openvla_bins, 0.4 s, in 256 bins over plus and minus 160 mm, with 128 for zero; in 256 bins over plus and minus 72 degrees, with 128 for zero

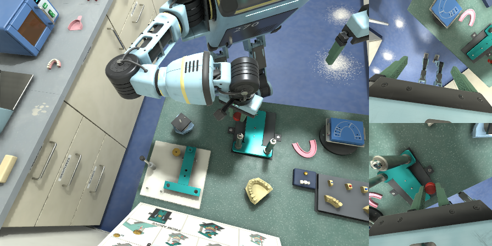R 171 -25 718, 15 41 90, -83 -44 33, 26. L 440 -183 582, 15 40 90, -96 28 4, 110. Base. Camera 733, -15 -40 -90

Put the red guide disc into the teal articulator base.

176 117 141 128 128 128 1 128 128 128 128 128 128 255 128 128 128
